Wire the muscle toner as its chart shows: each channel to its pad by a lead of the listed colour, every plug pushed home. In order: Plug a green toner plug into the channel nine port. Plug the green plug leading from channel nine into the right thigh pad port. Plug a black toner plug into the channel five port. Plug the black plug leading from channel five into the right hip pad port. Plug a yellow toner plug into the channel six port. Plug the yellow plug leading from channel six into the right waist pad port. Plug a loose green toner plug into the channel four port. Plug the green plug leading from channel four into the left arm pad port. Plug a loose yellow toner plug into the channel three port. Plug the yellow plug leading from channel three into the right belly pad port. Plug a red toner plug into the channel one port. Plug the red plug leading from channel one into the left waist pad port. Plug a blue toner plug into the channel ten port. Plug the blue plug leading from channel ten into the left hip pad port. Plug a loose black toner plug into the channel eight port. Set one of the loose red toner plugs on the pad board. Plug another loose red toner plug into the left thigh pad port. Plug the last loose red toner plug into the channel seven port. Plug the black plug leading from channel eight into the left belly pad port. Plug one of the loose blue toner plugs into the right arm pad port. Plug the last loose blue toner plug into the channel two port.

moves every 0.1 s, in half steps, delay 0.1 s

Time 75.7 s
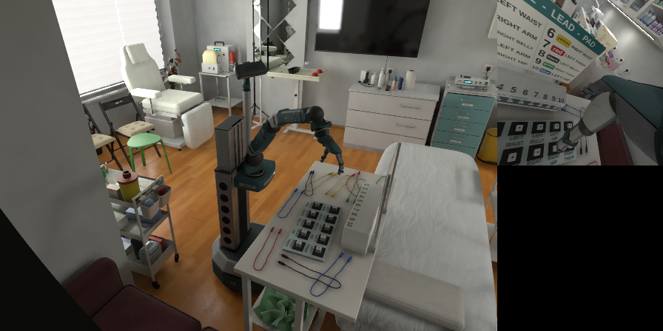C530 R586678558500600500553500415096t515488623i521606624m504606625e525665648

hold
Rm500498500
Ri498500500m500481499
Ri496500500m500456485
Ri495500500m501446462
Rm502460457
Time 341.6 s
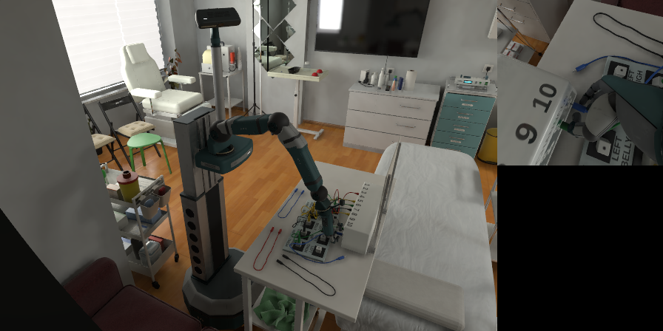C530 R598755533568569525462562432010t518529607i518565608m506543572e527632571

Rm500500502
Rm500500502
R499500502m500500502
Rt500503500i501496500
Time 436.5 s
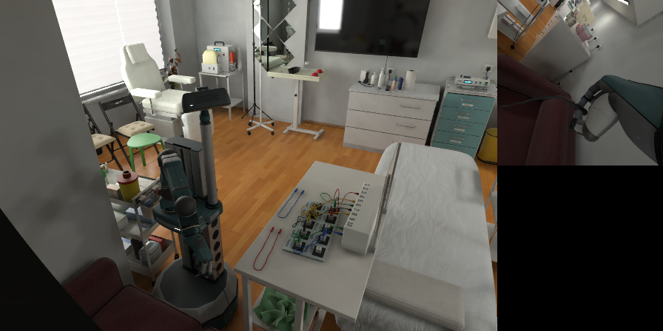C530 R455708434489596474559486421001t518534606i519557607m506545562e409661551

R500454500e500460500
R500458500e500460500
R500460500e500458500
R499458502e500458500
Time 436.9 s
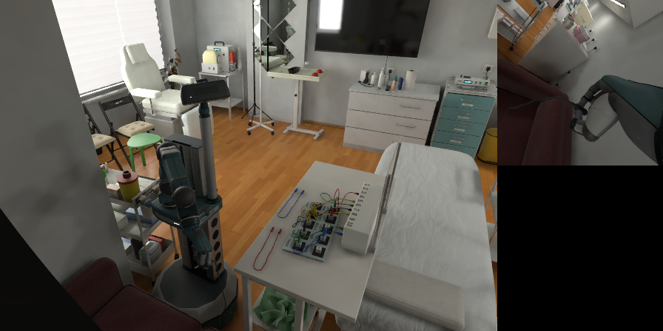C530 R455698434489596474559486421001t518534606i519557607m506545562e409652551

R499458502e500460500
R500460500e500462500
R500462500e501462498
R500462500e500460500
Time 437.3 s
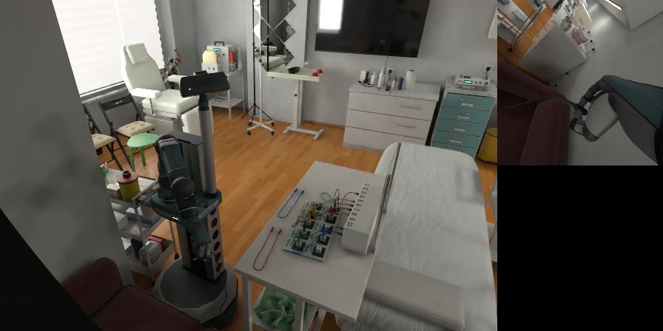C530 R455690434489596474559486421001t518534606i519557607m506545562e409644551

R499458502e500460500
R499458502e500460500
R500460500e501460498
R500460500e501458498
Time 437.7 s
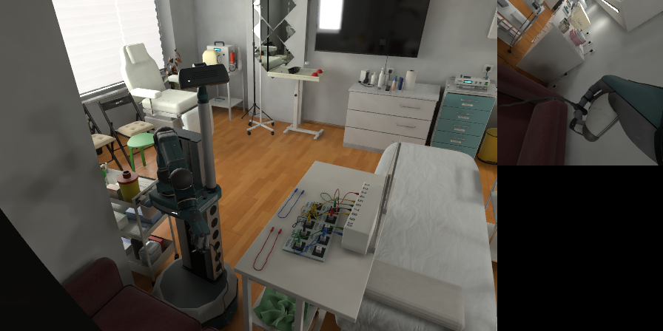C530 R455681434489596474559486421001t518534606i519557607m506545562e409635551

R500456500e500458500
R499458502e500460500
R500462500e500462500
R500460500e501462498
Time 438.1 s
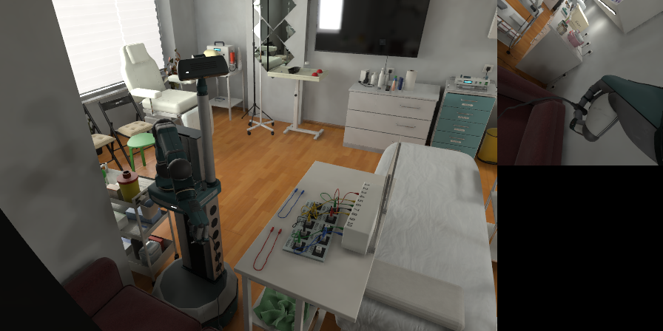C530 R455672434489596474559486421001t518534606i519557607m506545562e409626551

R500460500e501460498
R499460502e500458500
R499460502e500458500
R500460500e500460500
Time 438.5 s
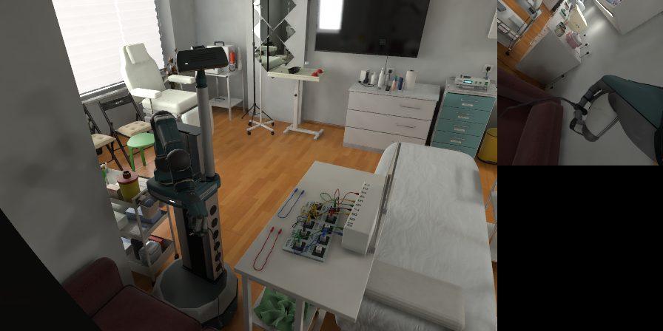C530 R455664434489596474559486421001t518534606i519557607m506545562e409618551

R500460500e501460498
R500458500e501460498
R500458500e500460500
R500460500e500460500
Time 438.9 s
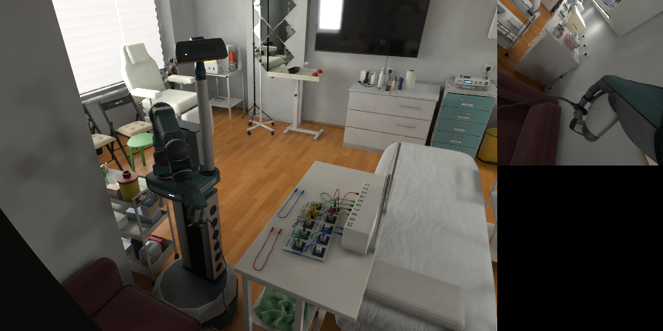C530 R455655434489596474559486421001t518534606i519557607m506545562e409609551

R499462502e500460500
R499460502e500460500
R500458500e500460500
R500458500e501460498
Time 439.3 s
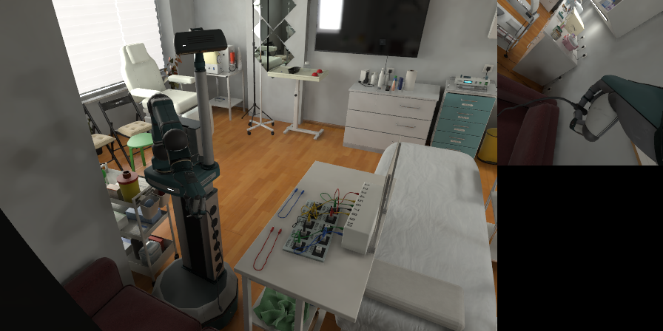C530 R455646434489596474559486421001t518534606i519557607m506545562e409600551

R500462500e501460498
R500464500e500460500
R499470502e500460500
R499480502e500470500
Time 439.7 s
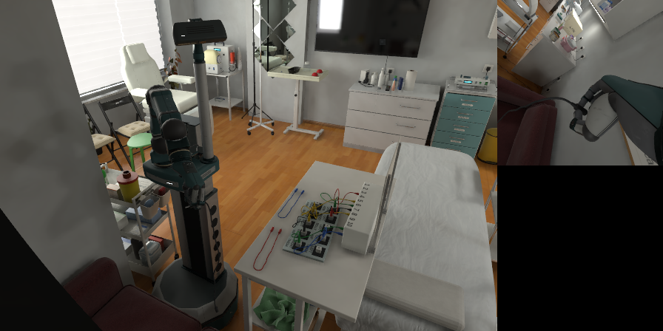C530 R455639434488596474559486421001t518534606i519557607m506545562e409592551

R500486500e500484500
hold
hold
hold
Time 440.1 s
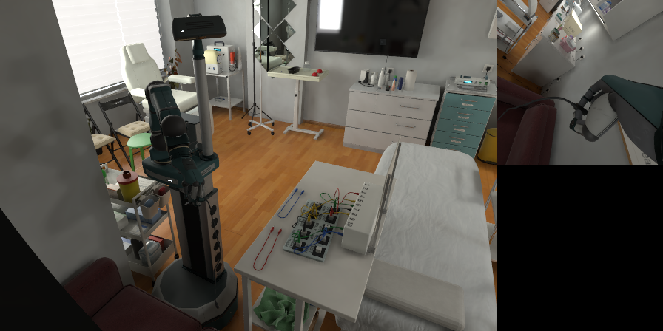C530 R455638434489596474559486421001t518534606i519557607m506545562e409590551

hold
hold
hold
hold
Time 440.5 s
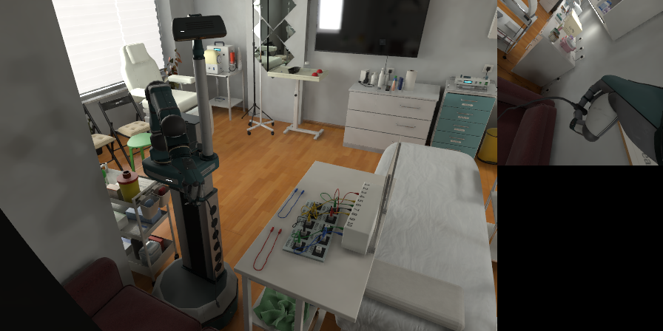C530 R455638434489596474559486421001t518534606i519557607m506545562e409590551

hold
hold
hold
hold
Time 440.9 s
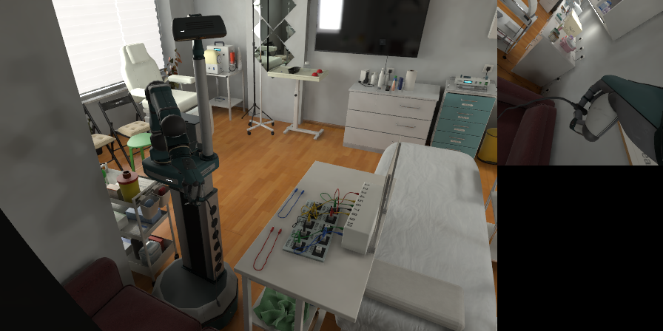C530 R455638434489596474559486421001t518534606i519557607m506545562e409590551

hold
hold
hold
hold
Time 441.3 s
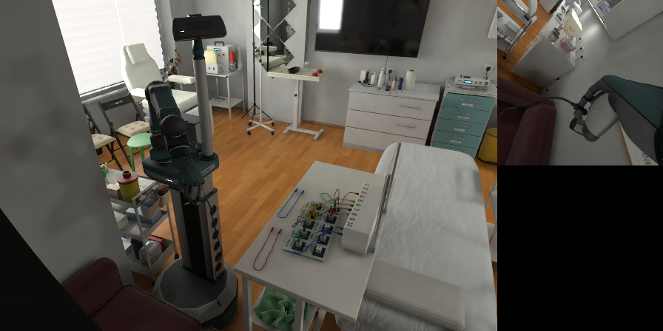C530 R455638434489596474559486421001t518534606i519557607m506545562e409590551

hold
hold
hold
hold
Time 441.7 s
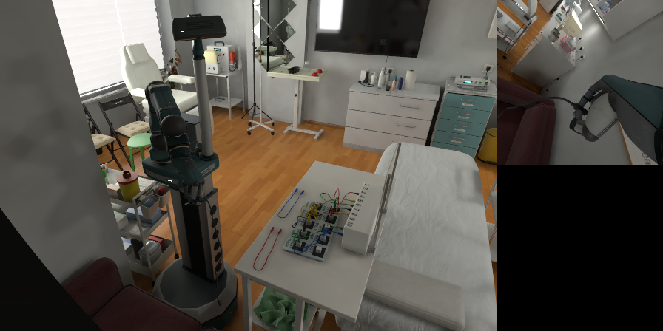C530 R455638434489596474559486421001t518534606i519557607m506545562e409590551

hold
hold
hold
hold
R516480508498498499500
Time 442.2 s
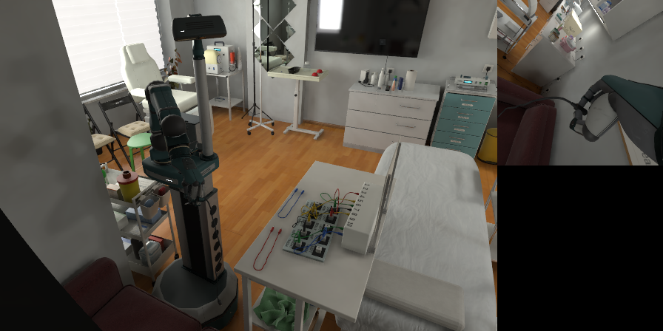C530 R455638434489596474559486421001t518534606i519557607m506545562e409590551

R534458517496494498500
R548440524495492497500
R557436528493490496500
R565436532493488496500
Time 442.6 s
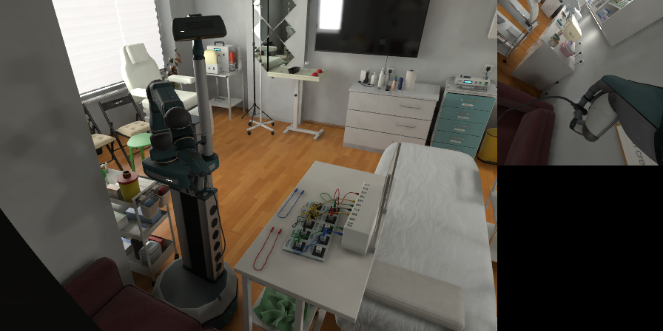C530 R463628437491595471563482424001t518534606i519557607m506545562e411589553

R571444537495486497500
R577456542495486497500
R583468545495484497500
R583480548496484498500
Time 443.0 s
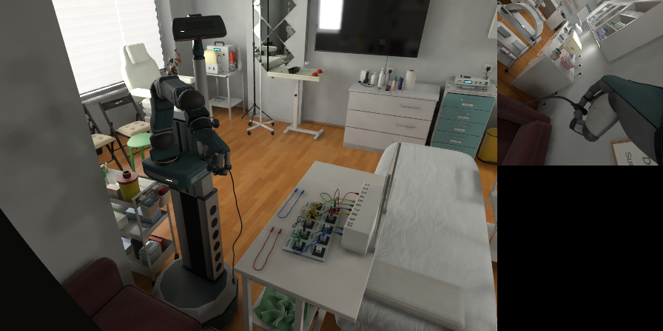C530 R478617445496594466570478432001t518534606i519557607m506545562e415588556

R585492553499484497500
R584496555499484497500
R584496559499484497500t502506497i501496498
R581498562499484497500
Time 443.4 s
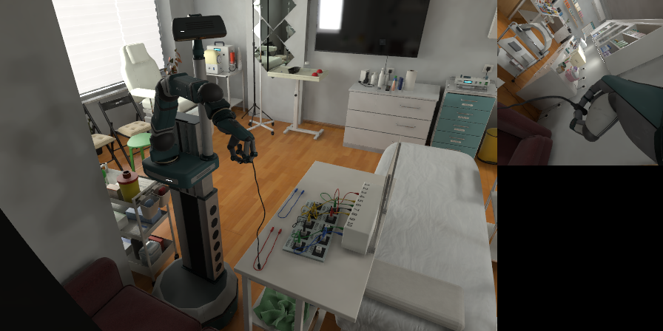C530 R496615456501593464577476441001t518534606i519557607m506545562e419588559

R578498563499484497500
R573498560498484499500
R564498556498486499500
R551498545499490497500
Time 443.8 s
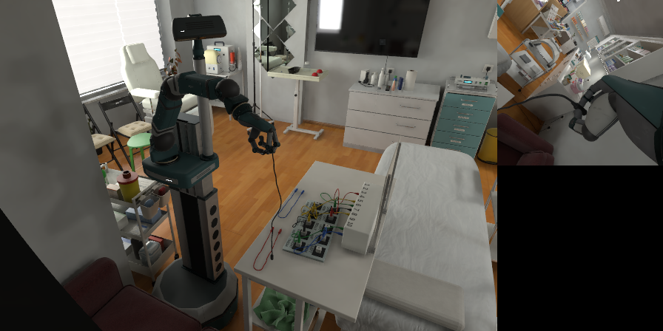C530 R512615468506593463583475451001t519535606i519557607m506545562e423589562

R535498533501492498500
R519498520
Rt500505498
hold
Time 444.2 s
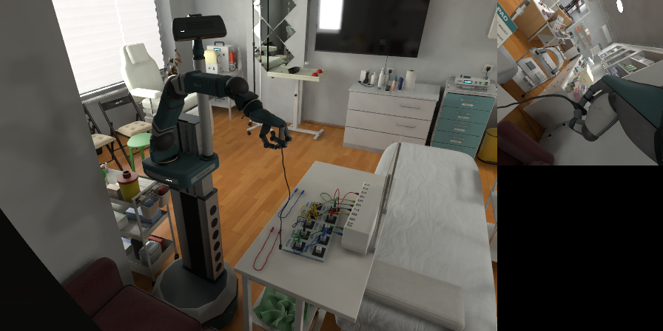C530 R518615474508593464585474454001t519535606i519557607m506545562e425589563

hold
hold
R500500500
R496500498 B500500502
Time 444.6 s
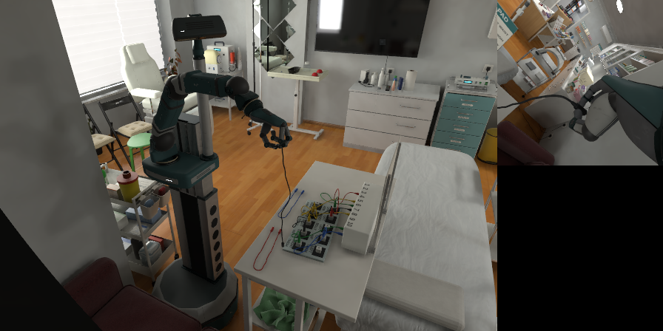C530 R518615474509593464585474454001t519535606i519557607m506545562e425589563

R495500496 B500500505
R494498495500502500500 B500500508
R492500494 B500500510
R488500492500502500500 B500500511
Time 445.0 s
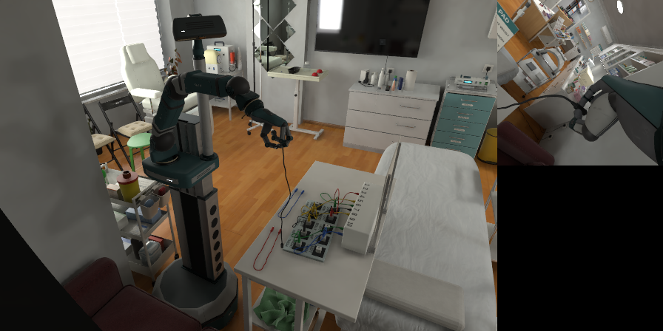C530 R520615475509593464586474455001t519535606i519557607m506545562e425589564

R482498486498504499500 B500500513
R478498482500504500500 B500500516
R476500480500504500500 B500500518
R476502477500506500500 B500500519
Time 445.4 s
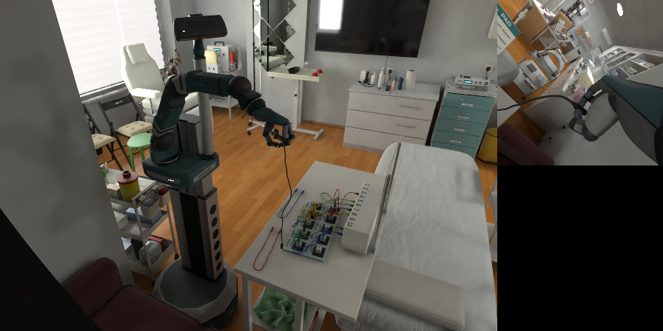C530 R522615477510593464586474456001t519535606i519557607m506545562e426588564

R469500473500506500500 B500500520
R465500470500508500500 B500500521
R463498468500508500500 B500500522
R463498465500508500500 B500500523
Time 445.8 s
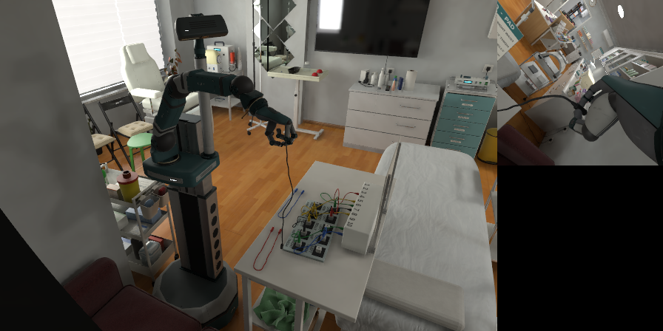C530 R523615478510593464587474457001t519535606i519557607m506545562e426588565

R462500463500508500500 B500500524
R458500462500508500500 B500500524
R456500461500510500500 B500500524
R457498461500510500500 B500500524
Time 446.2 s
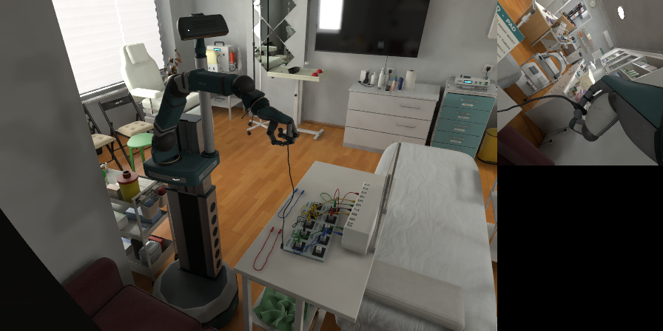C530 R525615479510593464587474458001t519535606i519557607m506545562e427587566

R458498460499510502500 B500500524
R457500461499510502500 B500500523
R458500460499510502500 B500500522
R457498461500510500500 B500500520
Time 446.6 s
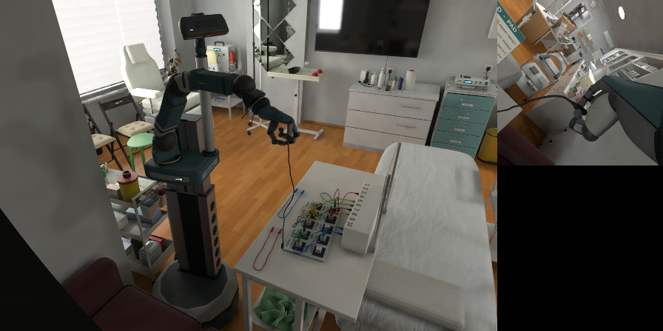C530 R525615480510593464587474458001t519535606i519557607m506545562e427586566

R461500463500510500500 B500500519
R462500465499508501500 B500500518
R465500467499508501500 B500500516
R468500469500508500500 B500500514
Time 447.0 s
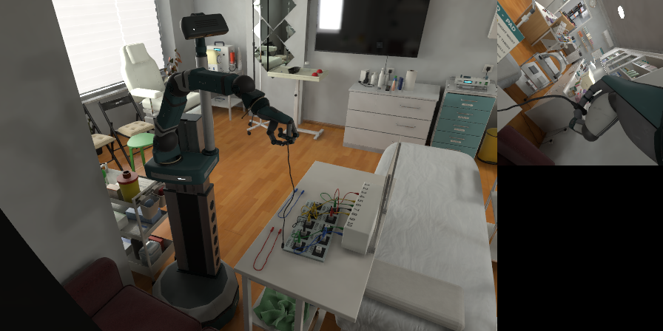C530 R524615479510593464587474458001t519535606i519557607m506545562e427586566

R469500472500508500500 B500500512
R472498474 B500500509
R476498478499504501500 B500500507
R481500483500504500500 B500500505
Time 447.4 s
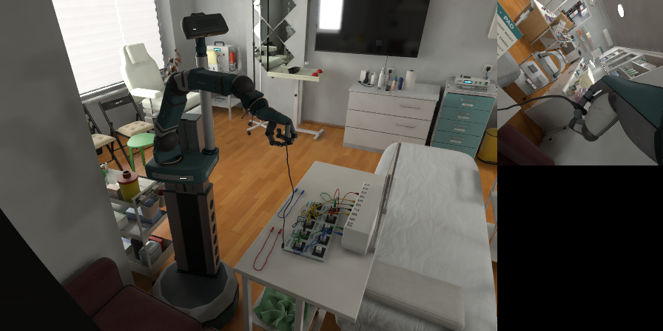C530 R523615478509593463586474457001t519535606i519557607m506545562e427586566

R485500487500504500500 B500500503
R488500490t499505498i501495498
R490500493500502500500
R493500493
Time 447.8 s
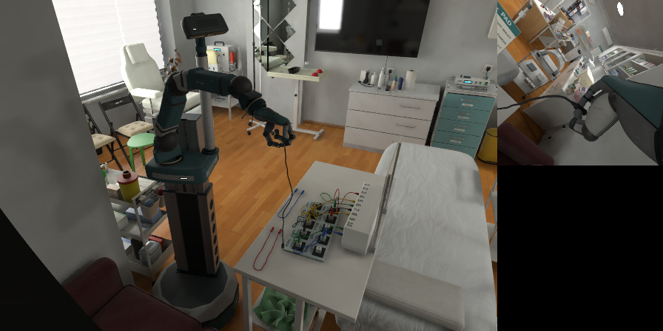C530 R521615476509593463586474456001t518535606i519557607m506545562e426585566

hold
hold
hold
hold
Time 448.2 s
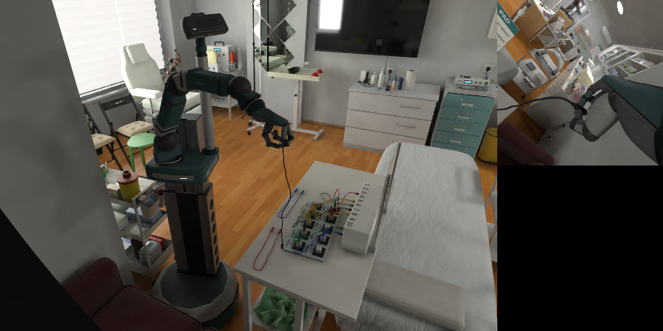C530 R520615475509593463586474455001t518535606i519557607m506545562e426585565

hold
hold
R479496484500504500500
R454494463500510500500
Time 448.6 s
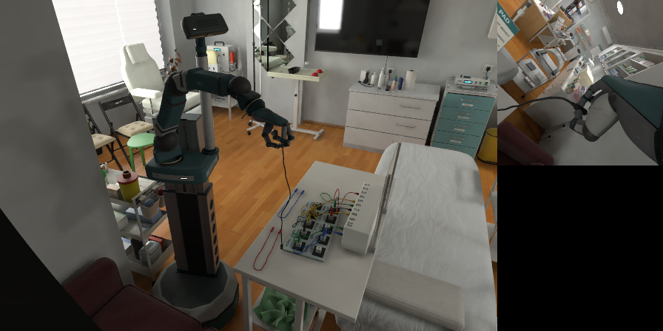C530 R520615475508593463585474455001t518535606i519557607m506545562e426585565

R428492444499516499500
R407490431499520499500
R393486428500522500500
R385486427500522500500t501506497i501494496
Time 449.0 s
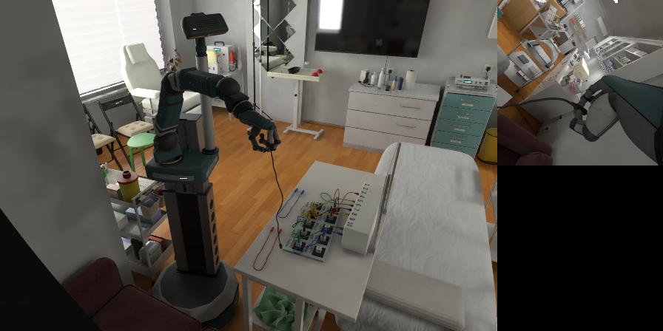C530 R503613463505592462579473445001t518535606i519557607m506545562e420584563

R380488432497522500500t501507497i501492496
R375488434497524500500t501509496i501491495
R372486440499524499500t501510496i501491495
R369486445500524500500t501511495i502490494
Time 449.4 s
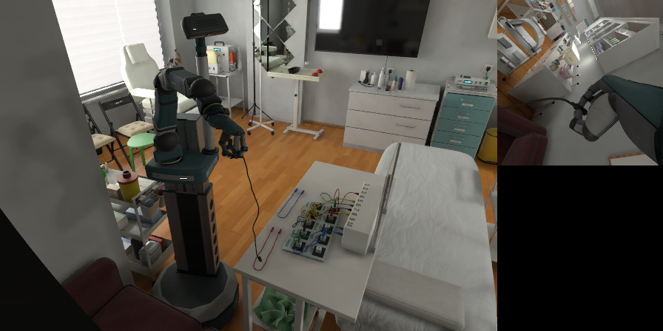C530 R478610449499592461568472433001t518535606i519557607m506545562e413582563

R368486451499524501500t501512494i502489494
R365486457499524501500t501512494
R364486464499524501500
R361486469499524501500
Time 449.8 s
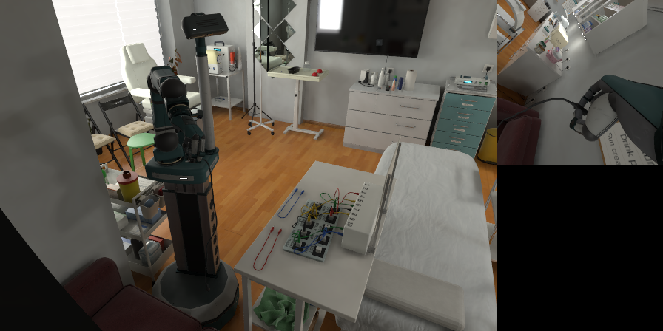C530 R451607439492592461556472422001t518535606i519557607m506545562e406581563

R361486475497524500500
R359486482497524500500
R359486488499524501500
R359486493500524500500
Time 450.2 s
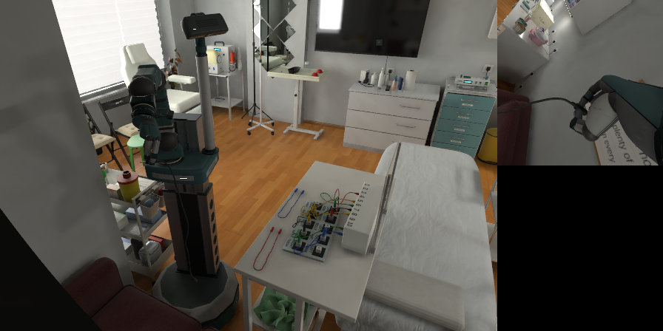C530 R422605435486591462541470414001t518535606i519557607m506545562e400580565

R358486502500526500500
R357486509499526501500
R357486514499524501500
R359486520499524501500
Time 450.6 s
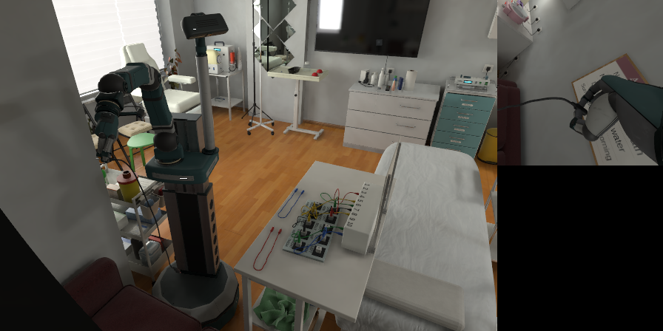C530 R393602436479591464524470408001t518535606i519557607m506545562e395579567

R362486526499526501500
R363486533499526501500
R364486540499526501500
R366486544499526501500
